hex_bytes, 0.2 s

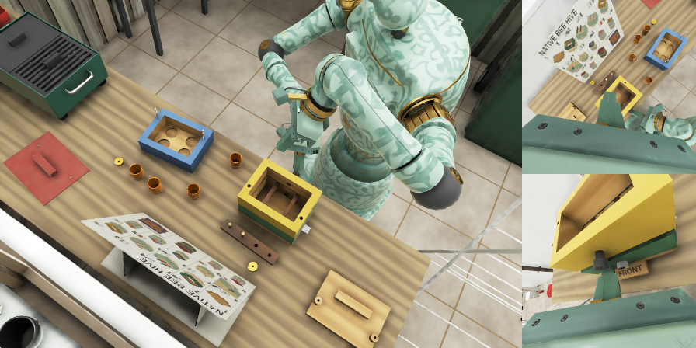R 186 1078 571, -5 64 -76, -74 49 46, 0. L 97 728 457, -40 91 -14, 6 18 98, 0. Base. Camera 1175, 6 88 47, 100 -7 0

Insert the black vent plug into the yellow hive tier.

7B9821822800800800FFF6758CF9817A67477FBFEE800800800
